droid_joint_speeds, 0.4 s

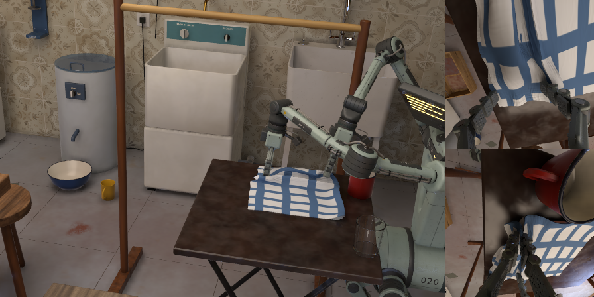R joints 144 5 -119 101 -48 52 -103, 470 119 820, 24 20 -95, 0 98 20, 4. L joints 104 23 -90 67 95 -96 44, 675 114 788, 11 1 -99, 0 100 1, 98. Torso joints 133. Camera 584 1843 1664, 13 -90 -42, -98 -17 6

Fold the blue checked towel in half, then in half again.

[0.00, 0.00, 0.00, 0.00, 0.00, 0.00, 0.00, 0.95, -0.01, 0.02, 0.00, 0.01, -0.01, 0.01, 0.00, 0.07, 0.000]
